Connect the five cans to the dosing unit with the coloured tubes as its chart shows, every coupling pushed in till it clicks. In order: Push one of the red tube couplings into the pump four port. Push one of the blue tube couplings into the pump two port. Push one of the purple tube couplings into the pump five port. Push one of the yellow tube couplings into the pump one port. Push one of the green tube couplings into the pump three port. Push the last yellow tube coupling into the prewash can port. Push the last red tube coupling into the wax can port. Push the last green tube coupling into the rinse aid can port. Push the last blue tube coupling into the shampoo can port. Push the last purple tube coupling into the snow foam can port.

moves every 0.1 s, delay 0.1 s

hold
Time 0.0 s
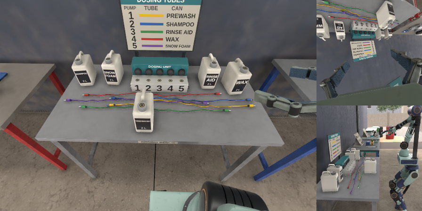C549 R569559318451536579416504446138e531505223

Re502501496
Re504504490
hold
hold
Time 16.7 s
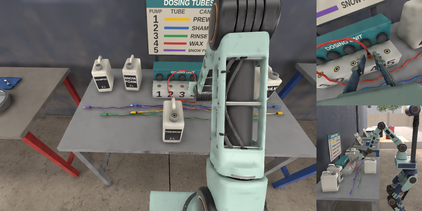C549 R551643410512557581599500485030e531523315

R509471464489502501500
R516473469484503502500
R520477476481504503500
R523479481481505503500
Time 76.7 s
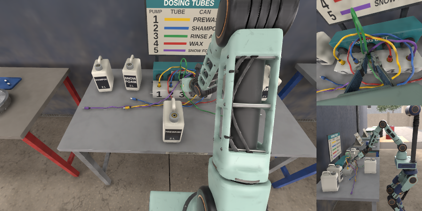C549 R535637413488557581599500515013e533521313

hold
R502505501501500500500
R503509501503500500500
R503510500
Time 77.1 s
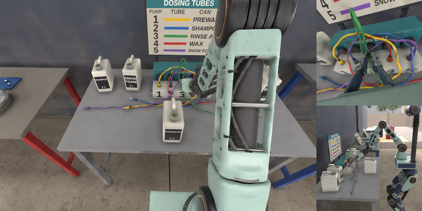C549 R535639413488556582599500515013e533521314

R501508500
R500508500
R500509500
R500512499
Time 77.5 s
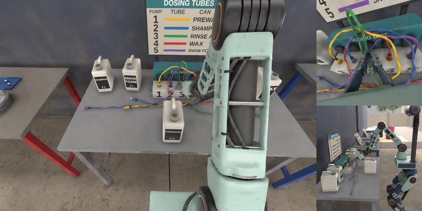C549 R536642413488555583599500515013e533524317

R500516499
R500518499
R500520498
hold
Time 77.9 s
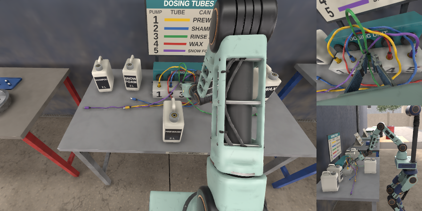C549 R536644414488552584599500515013e533527320

hold
R500510499
R500505500
R500502500
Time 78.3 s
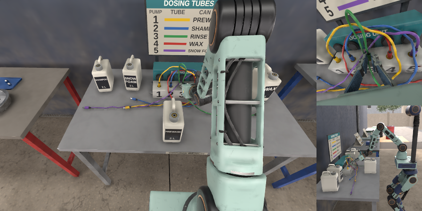C549 R536644413487553584599500515013e533527320

R500499501
hold
hold
hold
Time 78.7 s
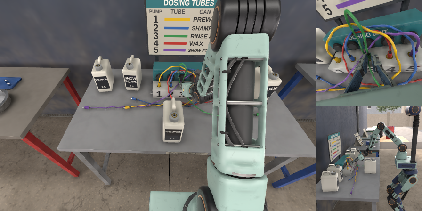C549 R536644413488555583599500515013e533526318

R500499500500500499516
hold
hold
hold
R500500499
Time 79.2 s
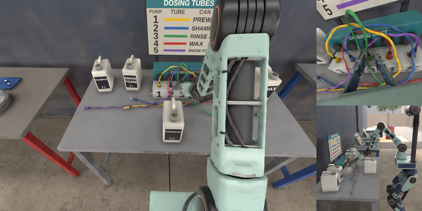C549 R536644413488555583599499515030e533525318

R501492488
R502483475499500500500
R498472466496502499500
R491467465491505499500
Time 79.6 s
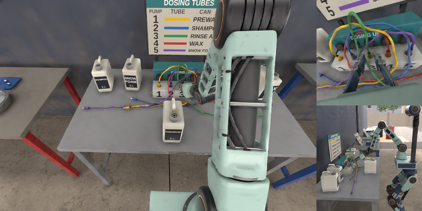C549 R536640408488555582599499515030e533521313

R483466470487507499500
R481468477484508498500
R479470482482509499500
R477471484482510500500
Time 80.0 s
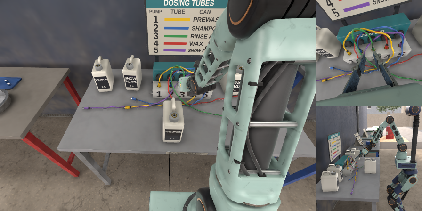C549 R530626395496569573600499506030e528507291

R476472485483510501500
R476474486483510501500
R477475487483512501500
R475478489484512502500
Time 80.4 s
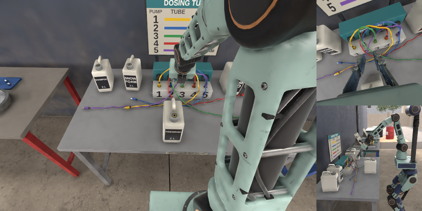C549 R519613387505587550599500489030e522503279

R473482490485512503500
R471487491485512503500
R469493493486513504500
R468499496486513505500
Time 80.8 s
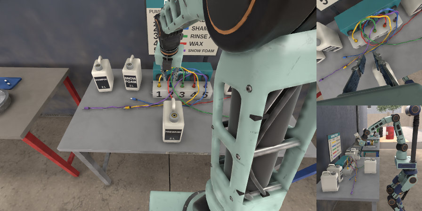C549 R509606383509595531596500474030e518504282

R470505499487514505500
R473509501488514506500
R474513503488514507500
R477516504489514507500
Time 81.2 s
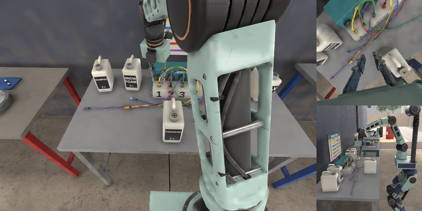C549 R496607382506599510589500455030e511510293

R479518505490514507500
R482519505490515508500
R483519506491515509500
R484520507492515509500
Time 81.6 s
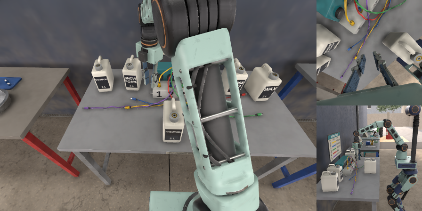C549 R487615384496600494577499436030e507519306

R484519506493515509500
R485520505493515509500
R485519505493515509500
R485519504494516510500
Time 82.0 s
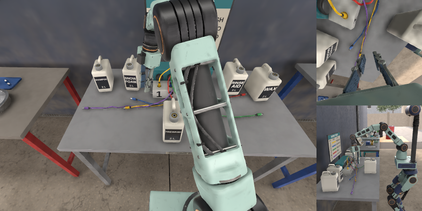C549 R480623387480597485561500420030e508527315

R486519504495516510500
R486520503496516511500
R486521503496516511500
R486522503497516510500
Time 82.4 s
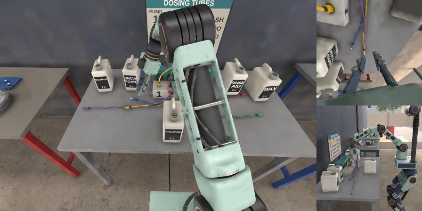C549 R473632389463591483540500408030e510531320

R484527502498514510500
R483531501498513509500
R486530500499509506500
R490523499500504503500
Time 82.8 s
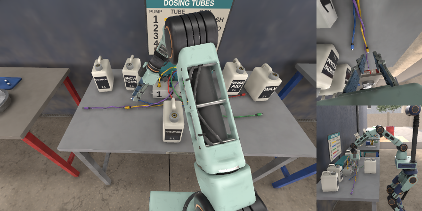C549 R467643390447584489519499402030e513535324

R495512499
R499505500
R500501500
hold
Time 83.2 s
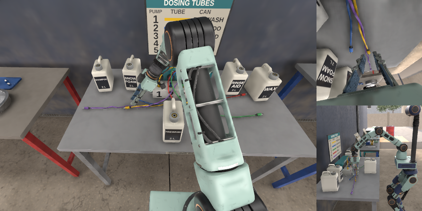C549 R464650389444583491516500401030e513538326

R499500500501501500500
R491504499503501499500
R483509497506501499500
R480514497508501499500
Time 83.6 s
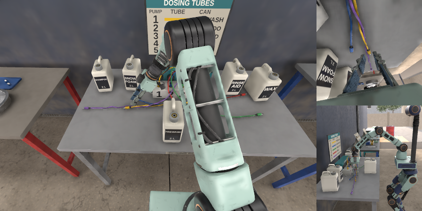C549 R462650389445583493515502401030e512537325

R484516497508501498500
R490516499
R494515499
R497513500
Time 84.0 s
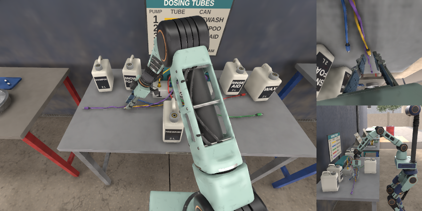C549 R456657388447585502514511402030e509537324

R498509500
hold
hold
R500500500501500500470
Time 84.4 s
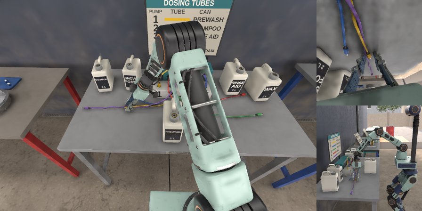C549 R455661388447585502514511402030e508539326

hold
hold
hold
hold
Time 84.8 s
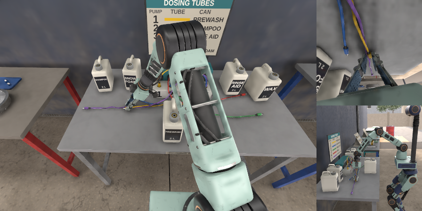C549 R455661388447585503514512402018e508539326

hold
hold
R499502499
hold
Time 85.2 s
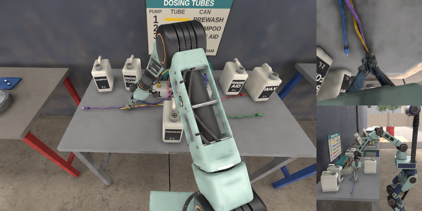C549 R455661388447585503514512402000e508539326

hold
hold
hold
R499500500499500500524
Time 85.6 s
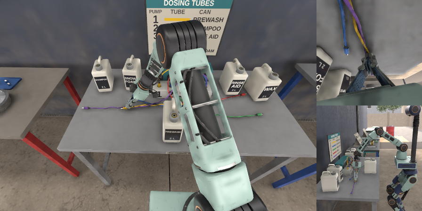C549 R455661388447585503514512402000e508539326

R500498500
R503490501496500501500
R507483502493500502500
R512480504492500502500
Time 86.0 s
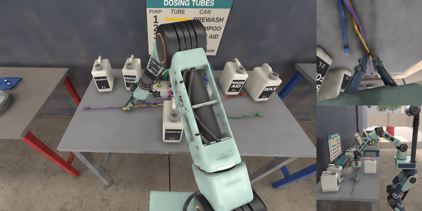C549 R455659388446584501514509401025e509539325

R513482504493500502500
R509490503496500501500
hold
hold
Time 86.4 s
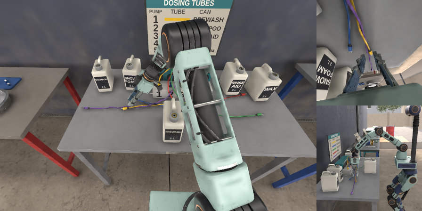C549 R460652390444583493513501401030e511539326

hold
R489503496500499500500
R479508493500497499500
R476513493500496498500
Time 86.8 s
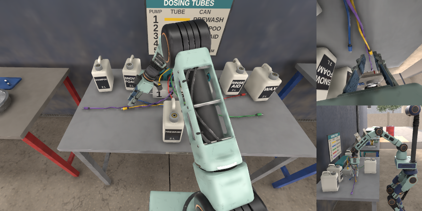C549 R457653389444583492515500401030e509540326

R481515495500497498500
R488514497
R494513498
R498507496
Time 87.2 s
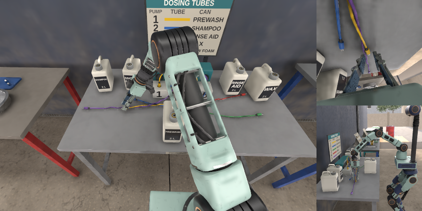C549 R450658387447584490518499402030e505543327

R501502492
R502500489
R503501488
R503501488
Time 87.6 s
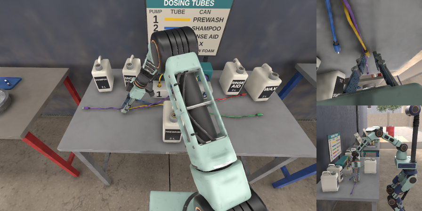C549 R450660384446584490518500402030e505542327

R503502489
R502501491
R502501494500499500500
R502498499500498500500
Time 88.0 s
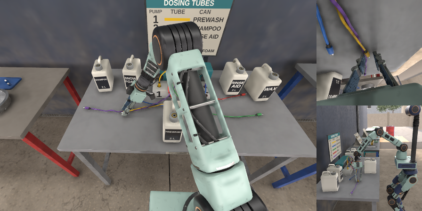C549 R451660379446584490518500402030e507540325

R503494503500496500500
R509487508500494500500
R515482509499492501500
R518484510499493501500
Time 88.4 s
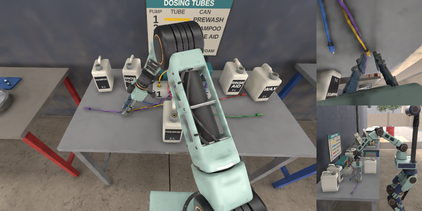C549 R453658380447584487523500403030e508539325

R516490508499494501500
R509495504
R503499502500499500500
R500500500
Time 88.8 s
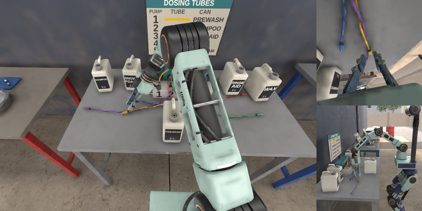C549 R460652383447583482532500405030e511540327

hold
R498500499
R489500494
R480500487500501500500
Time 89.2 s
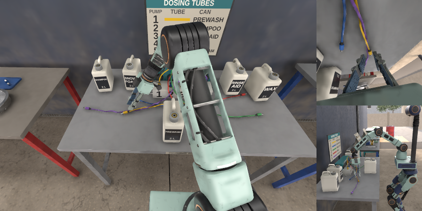C549 R459653383447583482532500405030e511540327

R474501483500502500500e485493490
R473502483
R474506484
R477509485
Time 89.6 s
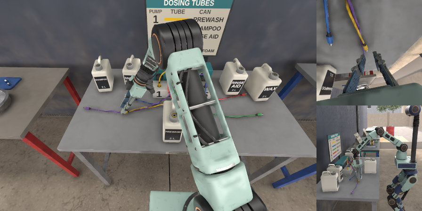C549 R448653376447583483530500405030e504538323

R484513490
R493515496
R498515499
R499512500
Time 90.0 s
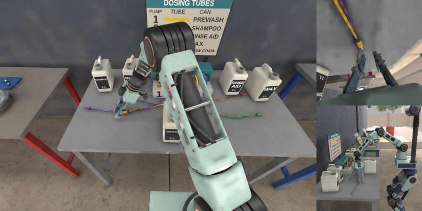C549 R442658373447583483530500405030e502540324

R499507503
R499502507
R500500509
R500500509
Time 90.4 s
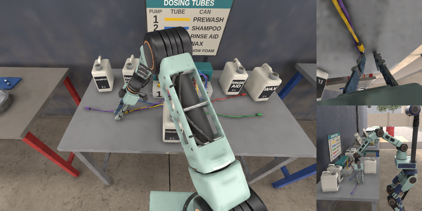C549 R442661374447583483530500405030e502543325

R503500509
R507500508
R511500507
R513501506
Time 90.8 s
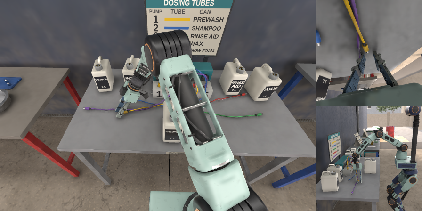C549 R443661378447583483530500405030e502545327

R514501505
R514500504
R513500503
R512500503
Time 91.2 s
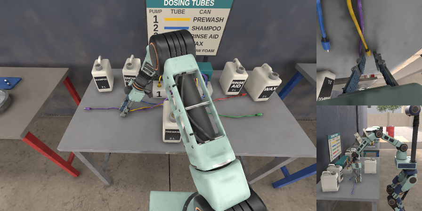C549 R449662380447583483530500405030e505545328

R509500502
R506500501
R503500500
hold
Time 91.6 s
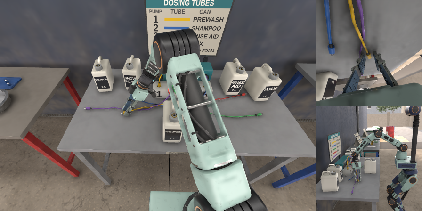C549 R453662381447583483530500405030e507545329

hold
hold
R501500501
R502501502500501500470
hold
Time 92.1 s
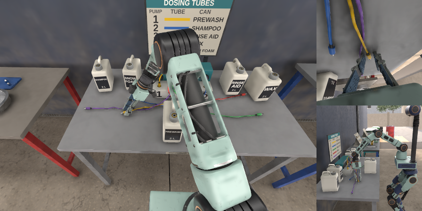C549 R453662381447583483530500405030e507545329

R500500500500500500500
hold
hold
hold
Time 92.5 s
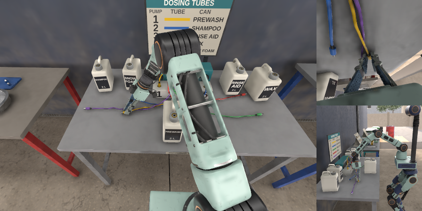C549 R454662381447583483530500404014e507545329

hold
hold
R505486501500499500500
R509472502500497499500
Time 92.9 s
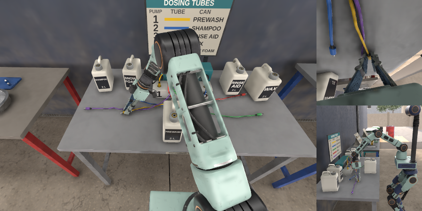C549 R454662381447583483530500405013e507545329

R511466503501491498500
R508471501501485497500
R507477501501482496500
R505482500502481496500
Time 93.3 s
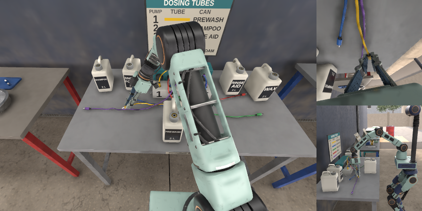C549 R457649382451584478541500409013e508540326

R504485499502481496500
R503485498503482496500
R503484498504481496500
R503485498504482496500
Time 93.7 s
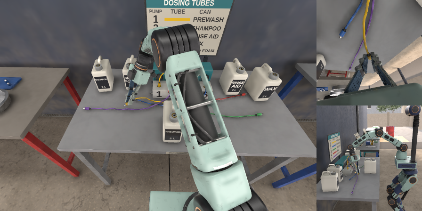C549 R459642381464588469565500424013e505541326

R504486498504482496500
R503485497505482496500
R503485497505482496500
R503485497505482496500
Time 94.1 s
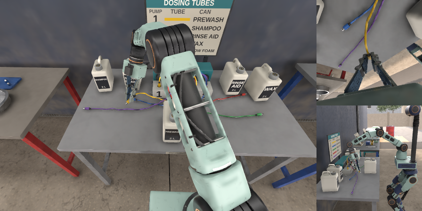C549 R461635380477592467583501444013e502541324

R504486496505482497500
R504485496506482497500
R504485496506482498500
R503486496506482498500
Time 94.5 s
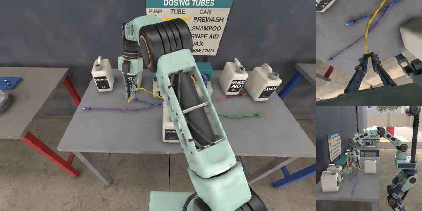C549 R462629379490595471595500469013e500537320

R504486496506482499500
R504485495507482499500
R505486495506482499500
R505485496506482500500
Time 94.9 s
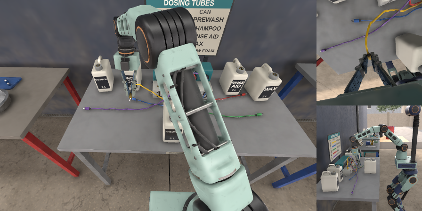C549 R464623377499598479600500495013e500530314

R505486496506483500500
R505485495506482501500
R505486494506482501500
R506486495506482501500
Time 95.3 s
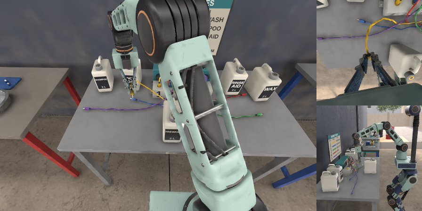C549 R466617375502599488597500522013e502522307

R506486495506482502500
R506486495506482502500
R507486494505482503500
R508487494505482503500
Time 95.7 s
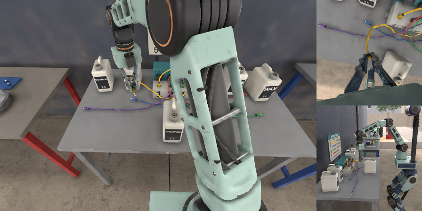C549 R469610373501600499586500551013e509513297

R509487495505483504500
R508487495505482504500
R508488494504482504500
R509488494504482504500
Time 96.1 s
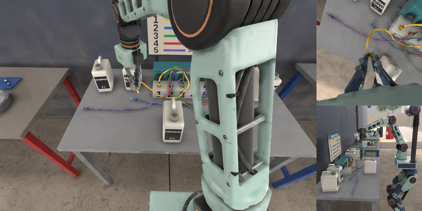C549 R472605371495600505572500569013e514509291

R510488494503483505500
R511489494503483505500
R511489493503482505500
R512489493503482506500
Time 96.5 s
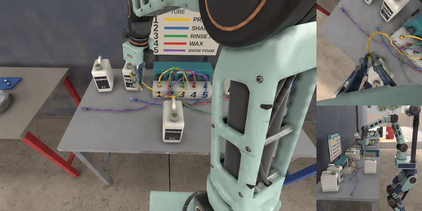C549 R477599368485598509549500587013e522504283

R515489491503483507500
R520489488503484509500
R529490482503489513500
R537493477503494516500
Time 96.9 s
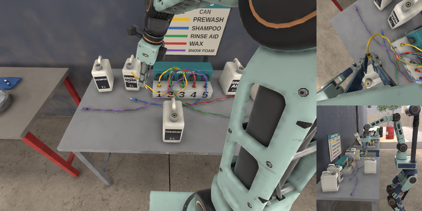C549 R483595364473596508528500596013e527502277

R541498475504498517500
R541503474504499518500
R542507473503499518500
R542508473503499518500
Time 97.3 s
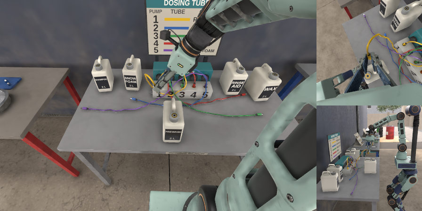C549 R500594354449585513524499597013e532499263

R542510473503499518500
R539513474504499517500
R526521479503499513500
R511527485502499509500
